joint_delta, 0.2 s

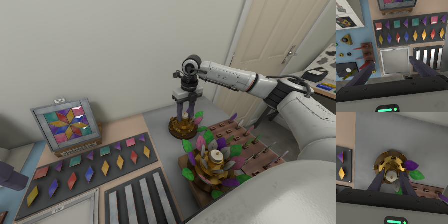R joints 79 54 -73 97 -95 99 40, 481 -301 79, 0 0 -100, 1 -100 0, 51. L joints 120 64 -93 120 -66 103 -121, 350 270 219, 0 0 -100, 0 -100 0, 128. Torso joints 309. Base. Camera 145 -38 478, 67 -33 -66, -44 -90 0

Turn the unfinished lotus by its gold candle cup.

R500500500500500500500480 B500500500
